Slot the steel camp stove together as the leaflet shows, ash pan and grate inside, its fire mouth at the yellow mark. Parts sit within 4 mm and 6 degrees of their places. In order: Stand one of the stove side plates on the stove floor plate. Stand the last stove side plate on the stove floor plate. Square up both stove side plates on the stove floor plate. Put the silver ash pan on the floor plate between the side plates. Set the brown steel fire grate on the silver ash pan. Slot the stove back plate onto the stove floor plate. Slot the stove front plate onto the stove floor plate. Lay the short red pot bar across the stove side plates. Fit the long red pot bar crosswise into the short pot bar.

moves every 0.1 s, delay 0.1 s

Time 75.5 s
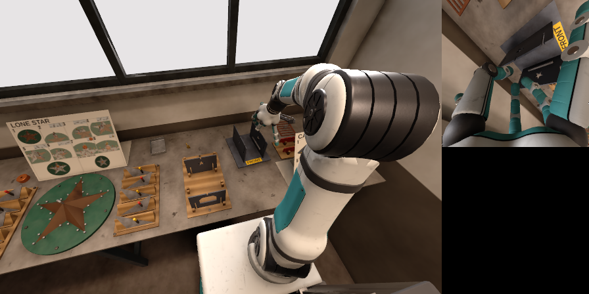C550 R550638400491592537402499478023t500480646i613464629m512516647r488516646l391465632e540534287

hold
hold
R492494497500501500500t500498500m501502500r499502500
R482489495500503500500
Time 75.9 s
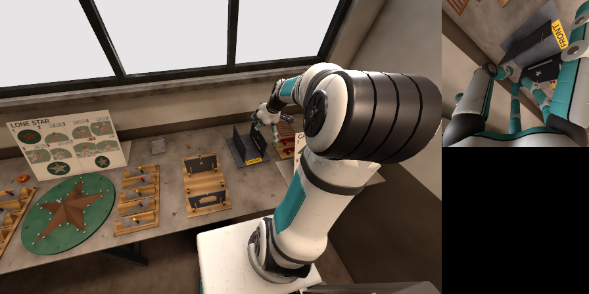C550 R548636400491593537402499479024t500480646i613464629m512516647r488516646l391465632e539534286

R469488493500505501500t500498500
R458490492499507501500
R451493492500509502500
R448498493500510503500
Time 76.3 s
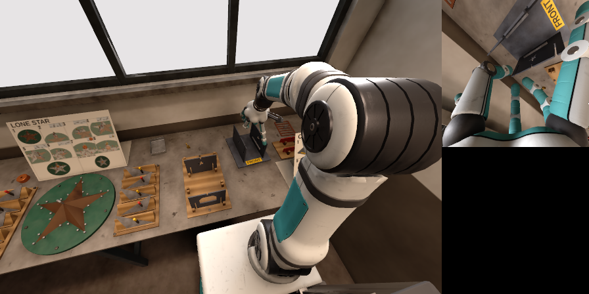C550 R531632397494593537401498489027t500478646i613464629m513518647r487518646l391465632e536533281

R448502494501511505500
R448505495501512508500
R450507495501514510500
R452508495500514511500
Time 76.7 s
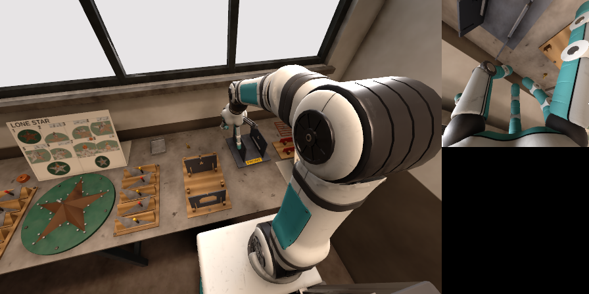C550 R507634396492591540401488509027t500478646i613464629m513518647r487518646l391465632e533533281

R455508495500514511500
R459509496499514512500
R461509497498514512500
R462509497497515511500
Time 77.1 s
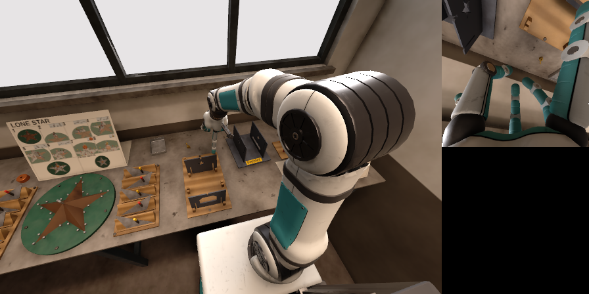C550 R487639395486590541409472530028t500478646i613464629m513518647r487518646l391465632e530534286

R463509497497515511500
R463509497496515511500
R463510497495515510500
R462511497494515509500
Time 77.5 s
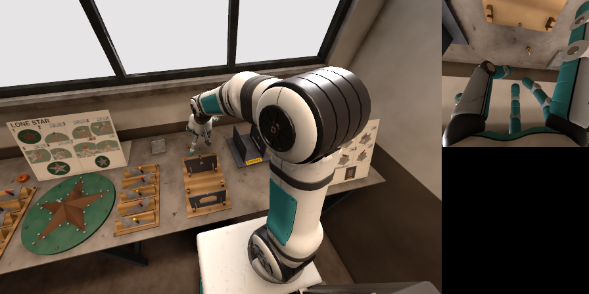C550 R470643394482590540424462552028t500478646i613464629m513518647r487518646l391465632e524536292

R461512498494515508500
R460513498494515507500
R457515497494515506500
R454516497494515505500
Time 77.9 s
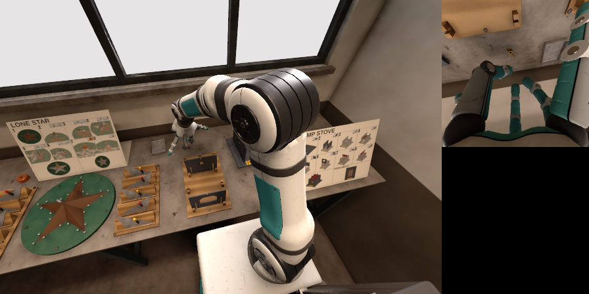C550 R451650393482592536443461572028t500478646i613464629m513518647r487518646l391465632e514540300

R453518498495515503500
R453520498496514502500
R452521498498513501500
R453523498499511501500
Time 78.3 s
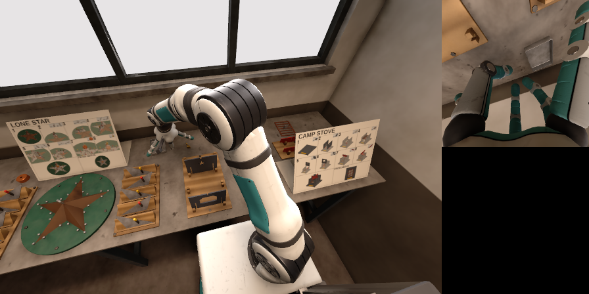C550 R430659393487593533461464585028t500478646i613464629m513518647r487518646l391465632e499550308

R458525499500510501500
R465526500500508501500
R477523501501505502500
R490517502501503502500
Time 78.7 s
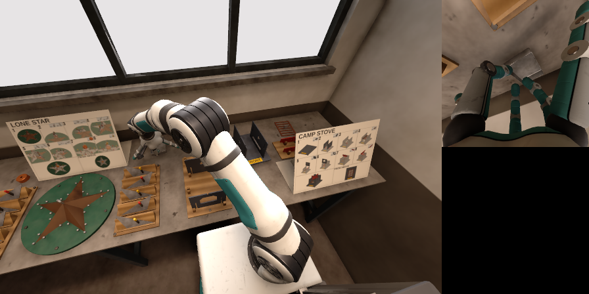C550 R415670394491594534472465589028t500478646i613464629m513518647r487518646l391465632e489560312

R497508501
hold
hold
hold
hold
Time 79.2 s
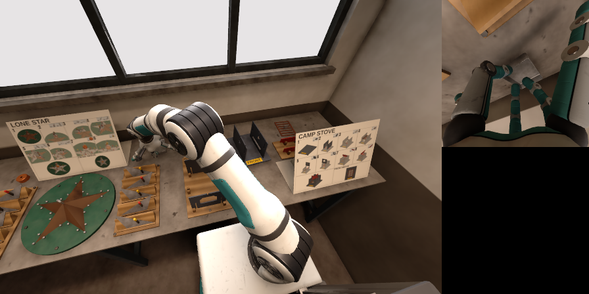C550 R413673394490593535474464589028t500478646i613464629m513518647r487518646l391465632e486564314

hold
R503498499
hold
hold
R501499500
